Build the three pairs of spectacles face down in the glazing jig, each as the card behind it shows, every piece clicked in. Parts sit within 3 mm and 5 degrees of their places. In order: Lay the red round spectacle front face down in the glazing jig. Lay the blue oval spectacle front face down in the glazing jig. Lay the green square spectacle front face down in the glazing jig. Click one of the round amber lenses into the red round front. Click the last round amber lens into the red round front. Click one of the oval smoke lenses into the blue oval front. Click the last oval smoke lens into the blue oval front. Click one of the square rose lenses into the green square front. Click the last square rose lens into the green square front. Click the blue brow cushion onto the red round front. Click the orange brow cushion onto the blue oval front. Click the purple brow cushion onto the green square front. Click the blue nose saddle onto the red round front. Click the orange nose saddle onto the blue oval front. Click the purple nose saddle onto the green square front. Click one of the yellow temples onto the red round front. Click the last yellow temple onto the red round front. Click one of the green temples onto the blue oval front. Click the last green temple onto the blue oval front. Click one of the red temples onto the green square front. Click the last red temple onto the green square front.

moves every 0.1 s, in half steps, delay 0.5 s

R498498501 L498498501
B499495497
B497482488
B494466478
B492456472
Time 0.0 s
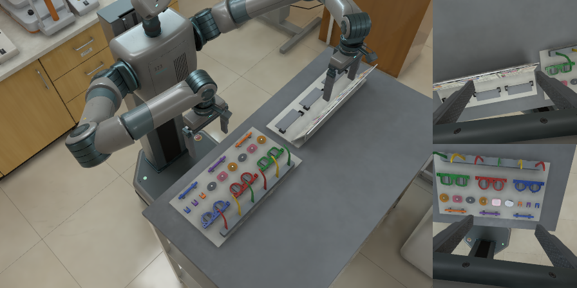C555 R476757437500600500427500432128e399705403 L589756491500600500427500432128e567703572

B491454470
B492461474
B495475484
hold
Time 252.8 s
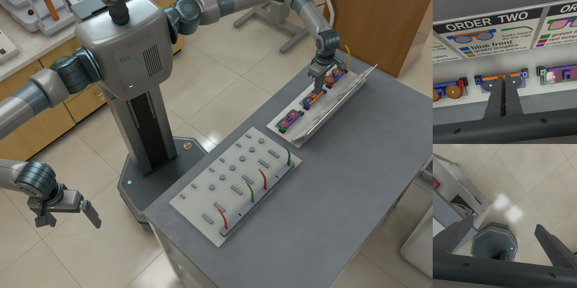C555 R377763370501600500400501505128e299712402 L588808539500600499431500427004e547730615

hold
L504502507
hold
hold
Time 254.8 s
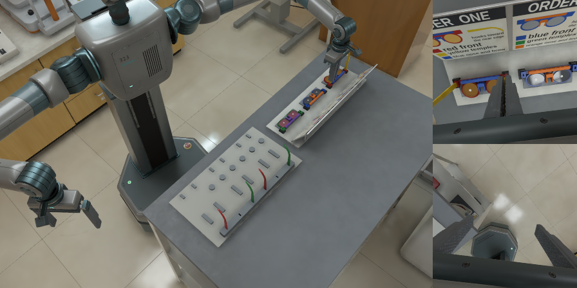C555 R377763370501600500400501505128e299712402 L603812556500600499431500427004e545729618

L497514502
L497520502
hold
hold
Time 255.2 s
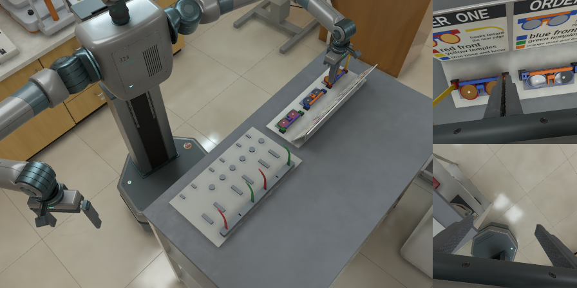C555 R377763370501600500400501505128e299712402 L603814556500600499431500427004e546729618

L498508501499500503500
L498500501
L498498501
hold
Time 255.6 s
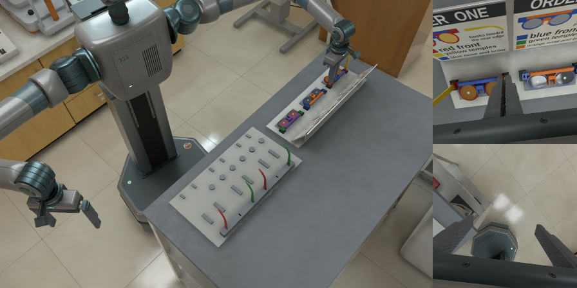C555 R377763370501600500400501505128e300712402 L603814556501600499431500427004e546730617

hold
hold
L497498502500500500512
hold
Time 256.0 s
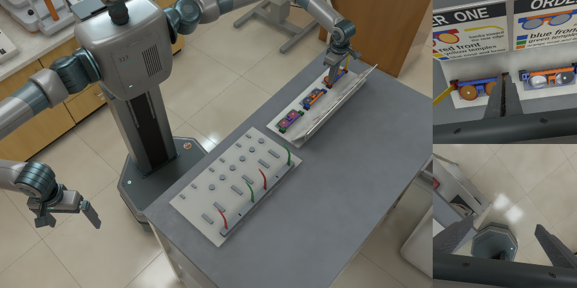C555 R377763370501600500400501505128e300712401 L603814556500600500431499427004e546730617

hold
hold
L500496500
L509494492
L517492482
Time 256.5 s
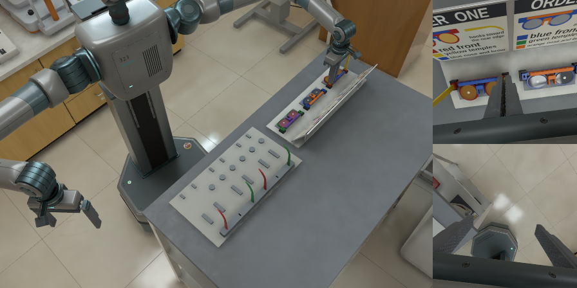C555 R377763370501600500400501505128e300712402 L603814556499600500431499427016e546730617

L528490470
L532490461e525516453
L509490447
L477492434
L440494417
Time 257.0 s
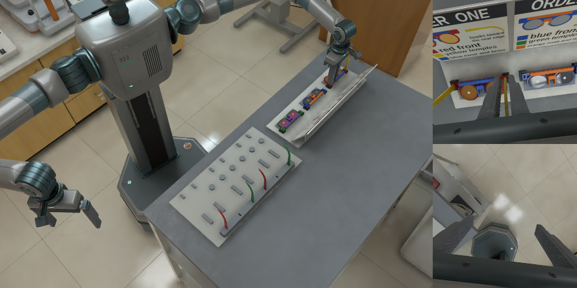C555 R377763370501600500400501505128e299712402 L603814555499600500431499427016e546730617

L417496404499500498508
L404498395
L401498390500500500500
L399498387
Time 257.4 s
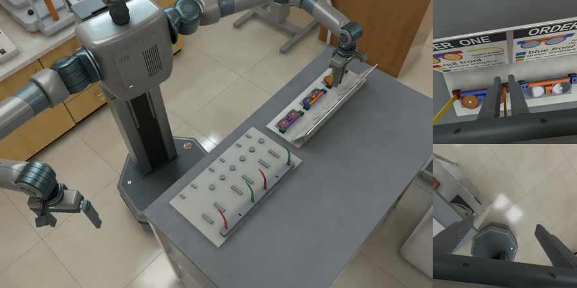C555 R377763370501600500400500505128e299712402 L607813549499600500431499427016e549732611

L400498388
L397498388e522522431
L398498389e523522424
L398498389e523522417
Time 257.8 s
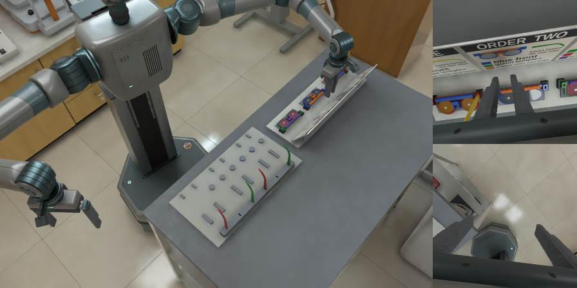C555 R377763370501600500400501505128e299712402 L593813532500600500431500427024e551734606

L400498388e522524408
L400498388
L400496388
L398498389
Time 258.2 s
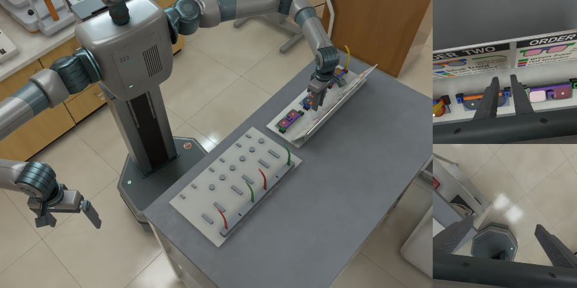C555 R377763370501600500400501505128e299712402 L578813514500600500431500427024e555738596

L397498388
L400498388
L402498387
L413498390e492518369
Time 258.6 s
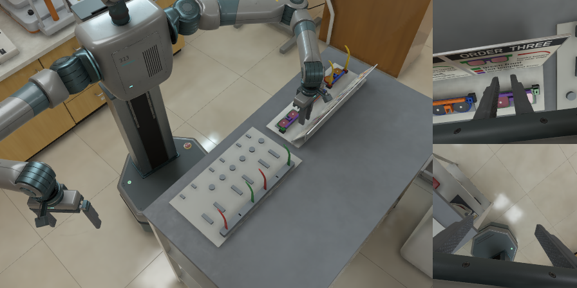C555 R377763370501600500400501505128e299712402 L562813497500600500431500427024e558742582

L426498395
L451506415
L470514438
L487514465
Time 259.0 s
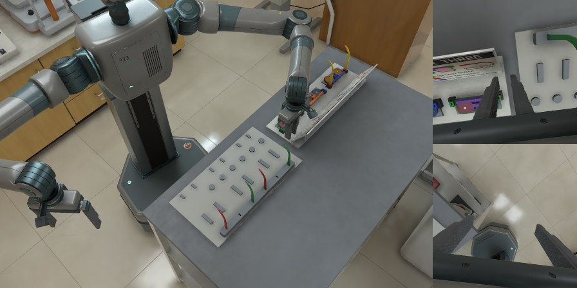C555 R377763370501600500400501505128e299712402 L547813479500600500431500427024e559747563

hold
hold
L500500500
hold
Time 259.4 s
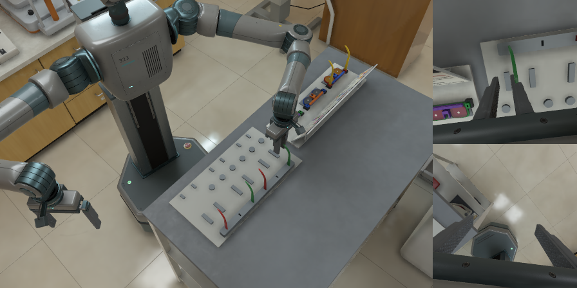C555 R377763370501600500400501505128e299712402 L538813464500600500431500427024e557749547

hold
hold
hold
L502500503
hold
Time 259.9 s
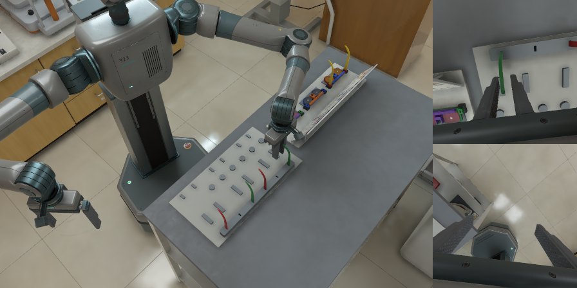C555 R377763370501600500400501505128e299712402 L537815462500600500431500427024e556750545

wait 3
L508502495499500498500
L520506483498500497500
L533510470497502495500
L542510459497502495500
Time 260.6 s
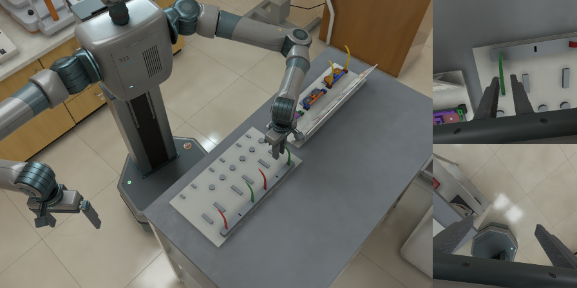C555 R377763370501600500400501505128e299712402 L537815462500600500431500427024e556750545

L544508458
L540506462
L532504472
L521502482
hold
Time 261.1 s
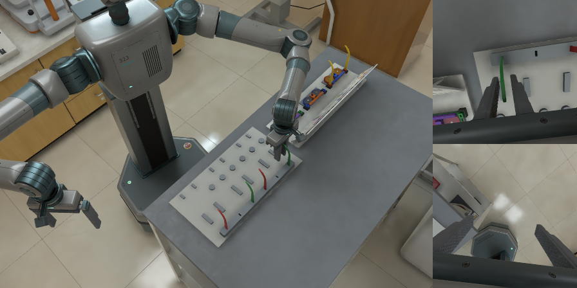C555 R377763370501600500400501505128e299712402 L540816460501600499431500428024e556750544

hold
hold
L501498502499500498476
hold
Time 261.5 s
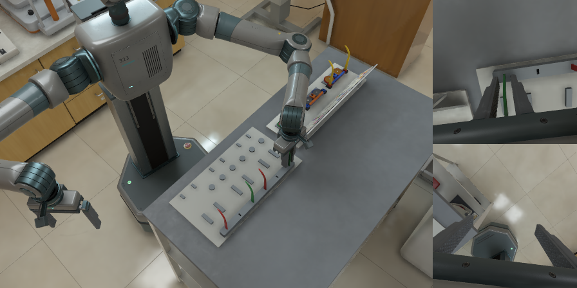C555 R377763370501600500400501505128e299712402 L546817453502600499431500428024e555750539

L499498503
hold
hold
hold
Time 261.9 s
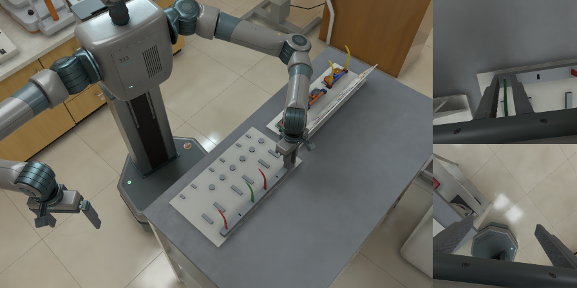C555 R377763370501600500400501505128e299712402 L547817452502600498431501428024e555750538

L499482503
L499466503
L498448504
L498442508
L495454534
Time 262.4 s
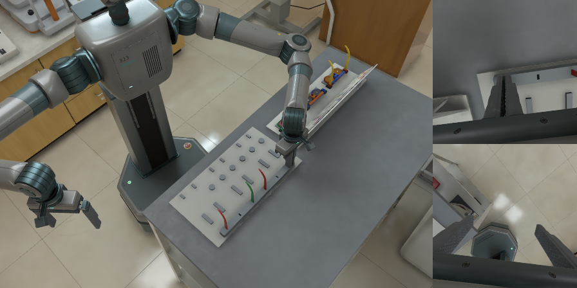C555 R377763370501600500400501505128e299712402 L547817452503600498431501428004e555750538

L496470564e515482552
L497486599e518486588
L502494625501500502500
L512496637
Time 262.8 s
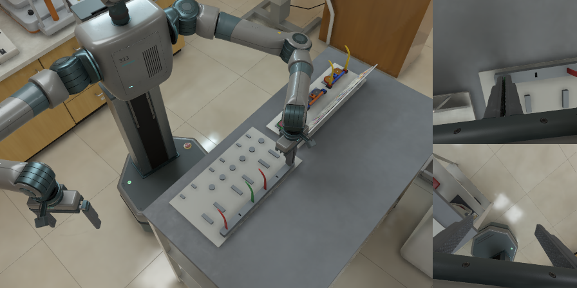C555 R377763370501600500400501505128e299712402 L547813452503600498431501428004e555749538

L527496639
L547496636
L561498632502500503500
L572498627
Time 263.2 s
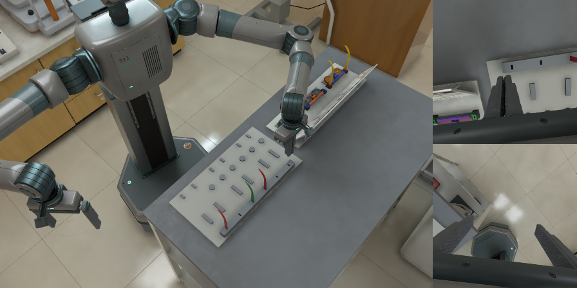C555 R377763370501600500400501505128e299712402 L547808464504600498431501428004e558745550

L577498624
L580498622
L580498622503498501500
L580498622
